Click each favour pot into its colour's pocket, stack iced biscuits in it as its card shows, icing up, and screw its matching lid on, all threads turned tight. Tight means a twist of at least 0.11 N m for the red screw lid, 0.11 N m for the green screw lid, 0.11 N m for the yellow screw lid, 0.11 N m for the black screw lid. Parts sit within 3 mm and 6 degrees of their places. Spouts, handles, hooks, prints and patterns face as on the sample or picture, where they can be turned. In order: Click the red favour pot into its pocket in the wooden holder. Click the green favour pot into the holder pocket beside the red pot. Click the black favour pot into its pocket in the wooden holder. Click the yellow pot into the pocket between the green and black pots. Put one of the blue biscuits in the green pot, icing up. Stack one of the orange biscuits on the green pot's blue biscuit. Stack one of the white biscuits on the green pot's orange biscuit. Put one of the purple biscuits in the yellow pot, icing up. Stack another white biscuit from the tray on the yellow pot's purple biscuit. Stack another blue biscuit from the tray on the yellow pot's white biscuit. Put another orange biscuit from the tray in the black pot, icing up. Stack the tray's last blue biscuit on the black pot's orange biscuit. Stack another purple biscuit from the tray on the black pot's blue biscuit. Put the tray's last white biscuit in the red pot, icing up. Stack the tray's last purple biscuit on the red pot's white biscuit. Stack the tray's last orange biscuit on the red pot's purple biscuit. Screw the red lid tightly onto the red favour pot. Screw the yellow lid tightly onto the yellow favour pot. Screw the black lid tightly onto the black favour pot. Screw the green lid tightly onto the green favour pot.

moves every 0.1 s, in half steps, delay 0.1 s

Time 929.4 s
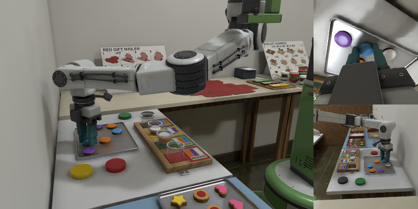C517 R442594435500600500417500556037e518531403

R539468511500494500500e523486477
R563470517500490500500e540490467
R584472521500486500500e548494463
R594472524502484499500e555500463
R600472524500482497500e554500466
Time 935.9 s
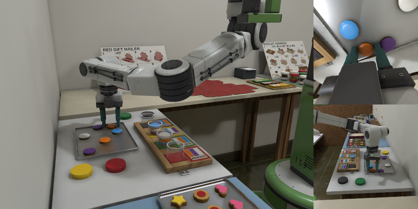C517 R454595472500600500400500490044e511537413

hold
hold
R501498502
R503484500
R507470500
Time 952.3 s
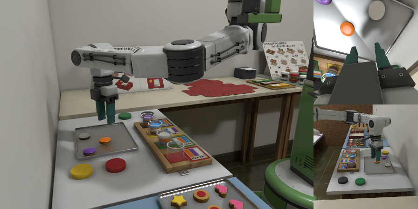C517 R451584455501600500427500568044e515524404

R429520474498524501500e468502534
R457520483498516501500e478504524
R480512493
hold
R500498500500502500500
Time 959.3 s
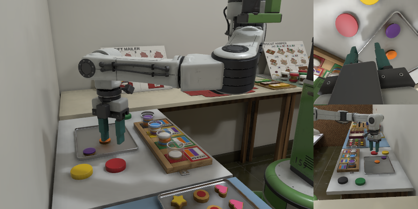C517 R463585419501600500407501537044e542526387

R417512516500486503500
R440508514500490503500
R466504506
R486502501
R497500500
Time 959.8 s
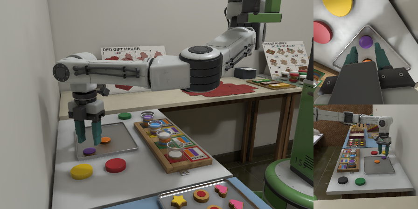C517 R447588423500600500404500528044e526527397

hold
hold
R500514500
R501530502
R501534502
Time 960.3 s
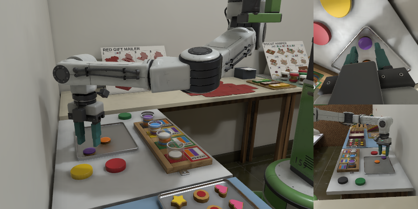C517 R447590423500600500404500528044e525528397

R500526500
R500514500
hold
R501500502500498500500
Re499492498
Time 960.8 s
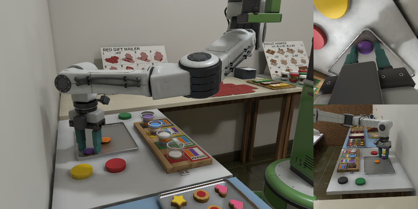C517 R447595423500600500404500528044e526531398

R500498500
hold
R500500500500500500491
hold
hold
hold
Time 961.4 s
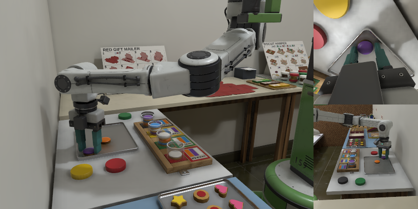C517 R447595423500600500404500527040e525530398

R502496499
R503482500
R507466500
R524460494
R545464490497500500500
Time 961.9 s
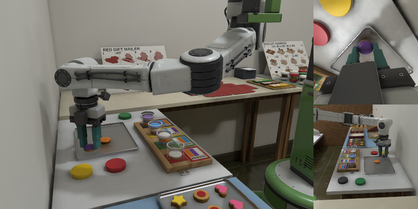C517 R448591423500600500404500527037e526529397

R575472485
R595478482496500501500e583490454
R606480477496500501500e593486454
R607480478496500501500e598490460
R610480479497500500500e598490467
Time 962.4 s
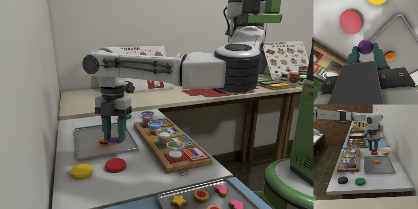C517 R470584418498600496404500528037e544526387

R610480479497500500500
R609480477496500501500
R607480478496500501500
R601482480497500500500e601486493
R589488482e594486498
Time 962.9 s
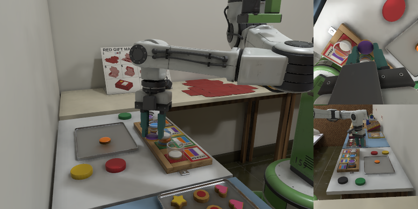C517 R499578412497600492404499528037e572524380

R567502486499500498500
R547516492
R526522495
R513520497
R504514499
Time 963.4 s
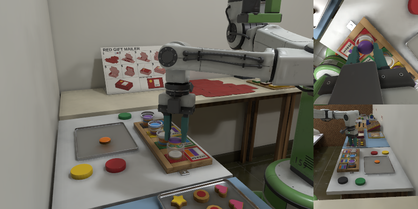C517 R513581410497600492404500528037e589524381

hold
hold
hold
R500498500500500500507
hold
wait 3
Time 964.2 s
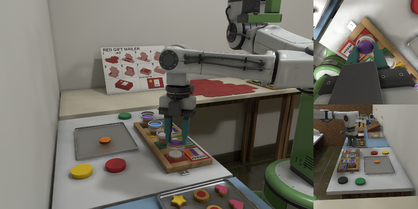C517 R513582410497600492404500528040e590525381

hold
R498490501
R498476501
R495466504
R486466508
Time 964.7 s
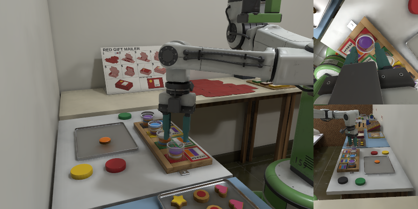C517 R513579410497600491404500528044e590524381

R469478516502500499500
R451494525e435494494
R436508534504500499500e420502498
R423516541504500499500
R416522545504500499500
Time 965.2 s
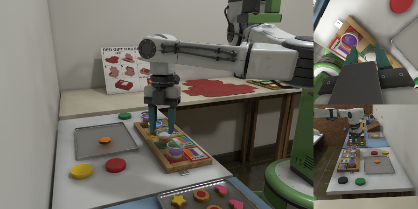C517 R501576416498600494404500528044e576522380

R413522547504500499500
R413522547504500499500
R413520547503500500500e407512526
R413522547503500500500e412510530
R413520547504500499500e414512536
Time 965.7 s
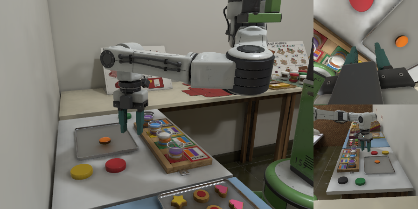C517 R477582428500600497404501528044e550526385

R414520546e419512539
R419520542503500500500e425504540
R434516536e440504536
R454510525
R473506514
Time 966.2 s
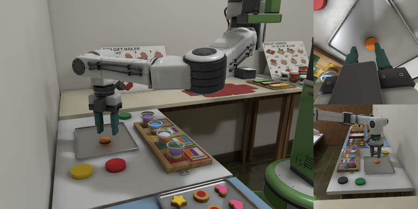C517 R457587439501600500404501527044e528528395

R488502504
hold
hold
hold
R501516502
R501530502
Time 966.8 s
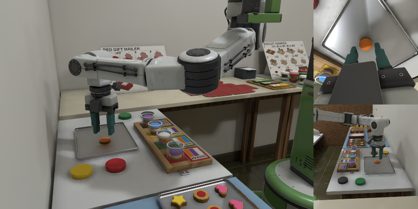C517 R454588440500600500404500527044e525529398

R501534502
R501526502
R501516502
hold
hold
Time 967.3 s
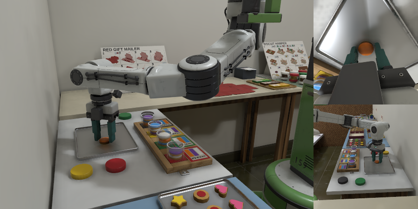C517 R455595441500600500404500527044e525533399

hold
R500498500500502500491
hold
hold
hold
hold
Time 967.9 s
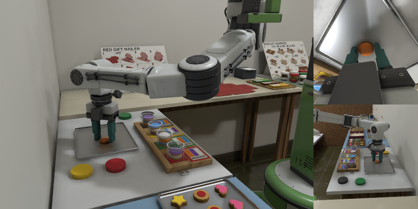C517 R455595441500600500404500528044e525533398

hold
R502490499
R505474496
R521466489e518478481
R546468475
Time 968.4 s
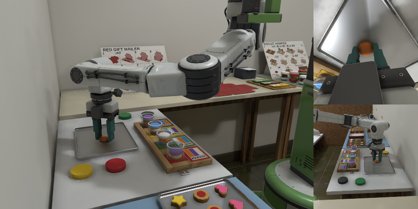C517 R455593440500600500404500528037e526532398

R569472462500502500500
R585472453
R593474446500504500500e597490453
R594474445500504500500e601484457
R595474447500504500500e604486465
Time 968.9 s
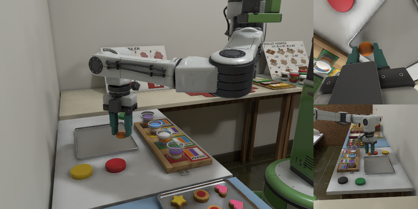C517 R473585430499600500405499530037e544528387

R595474447e605484472
R595474447500504497500e607484478
R594474448e612486485
R585480453500504500500e604486493
R571488458
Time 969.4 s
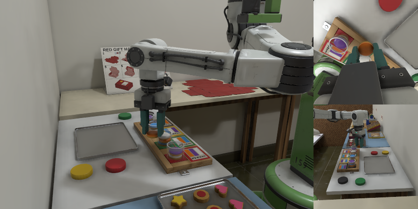C517 R499578416500600500406500533037e573525380

R554502468
R537518479500502497500
R523526487
R511526494
R504518499
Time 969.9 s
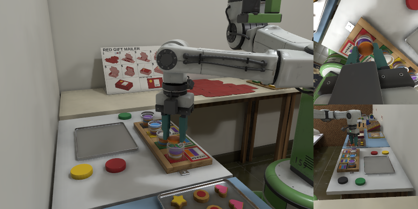C517 R512580408500600500406500535037e590525381

R500508500
R500502500
hold
hold
R500500500500500500507
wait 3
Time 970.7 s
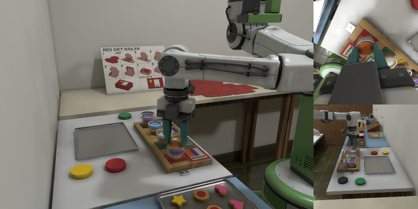C517 R513582408500600500406500535037e591527382

hold
hold
hold
hold
R500482500500500500521
R497468500
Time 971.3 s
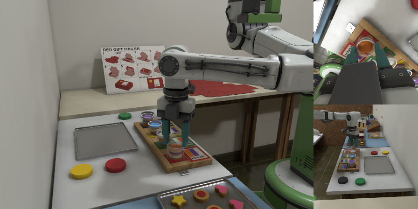C517 R513582408500600500406500535048e591527382

R486468498
R472480496
R452494494500498500500e452490494
R434506493500496500500e438496495
R416518489500494500500e423506499
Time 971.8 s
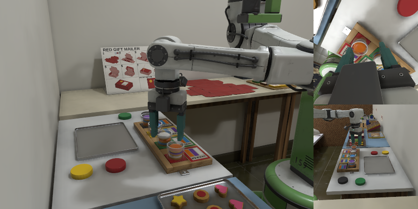C517 R505577407500600500406500534065e584523380

R403522489498494501500e414510503
R399524487498492501500e406508509
R399522487498492501500e411506513
R412524487501494502500e419508517
R427524491500496503500
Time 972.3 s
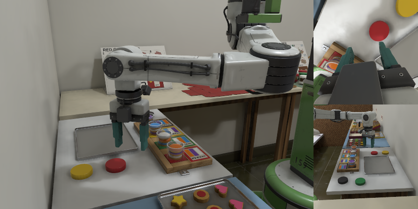C517 R479583404500600500404500528065e561525382

R452526494498496501500
R475524497
R490516497
hold
hold
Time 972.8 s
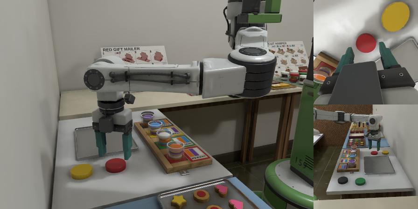C517 R470589402500600500403500526065e551528385

hold
R500508500
R501520502
R501528502
R501528502
R500524500
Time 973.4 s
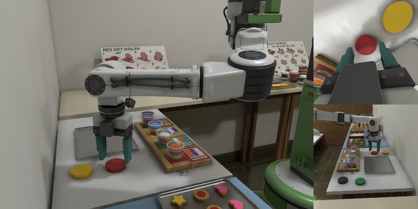C517 R470592403500600500403500526065e551530385

R500520500
R500512500
hold
hold
R500498500500500500491
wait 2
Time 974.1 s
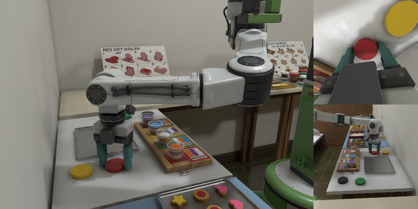C517 R470597402500600500403500526065e551532386

hold
hold
hold
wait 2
R501484502e502486496
R506468501500498500500e507478492
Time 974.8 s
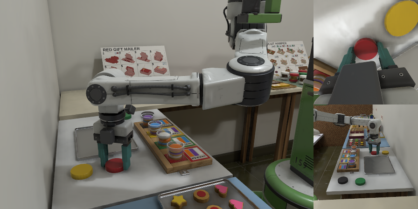C517 R470596403500600500403500526057e551532386

R518458501500488500500e517478489
R534458504500476500500
R557460509500456500500
R579462510500436500500
R591460510500424500500e585498485
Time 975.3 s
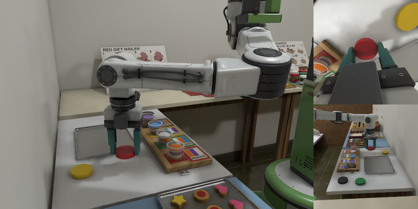C517 R480586404500600500400500501057e558528383

R595458512500420500500e585498490
R594460514502420499500e584498494
R588464513502424499500e579498497
R573474509502438499500
R558488506500454500500
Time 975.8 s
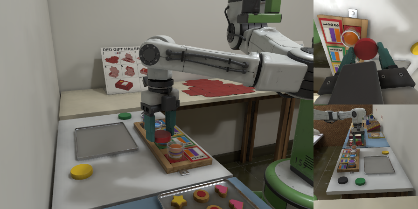C517 R504576407499600499423499436057e580528381

R542506505502464499500
R529520505502468499500
R518528504500472500500
R508528501500476500500
R503516500
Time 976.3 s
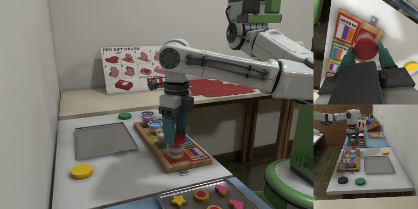C517 R513579408499600500447500415057e590532383

R500506500499496498500
hold
hold
hold
R501502502
R501506502
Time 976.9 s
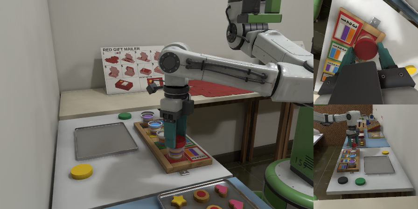C517 R513581408500600499450499413057e590534383

R501510502
R500510500
R500510500
R500498500
hold
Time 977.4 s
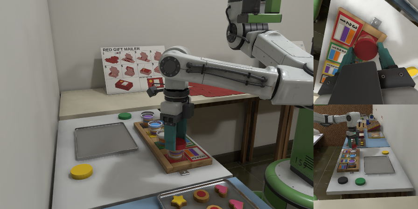C517 R513583408500600499450499413057e591535384

hold
hold
hold
R500500500500506500500
R500500500500518500500
R500500500503526500500
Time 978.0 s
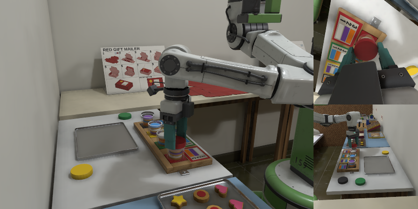C517 R513582408500600499447500415057e590535384

R500498500503526500500
R500498500500520500500
R501500502500512500500
R501500502500504500500
hold
